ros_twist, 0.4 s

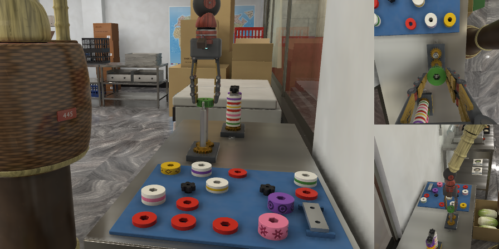R 429 356 184, 0 0 -100, -93 -37 0, 52. Base. Camera 935 -570 361, -51 82 -25, 85 53 0

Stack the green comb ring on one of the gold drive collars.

twist: {linear: {x: 0.000, y: 0.000, z: -0.119}, angular: {x: 0.00, y: 0.00, z: 0.00}}
gripper: {position: 0.043}
cmd_vel: {linear: {x: 0.000, y: 0.000}, angular: {z: 0.000}}
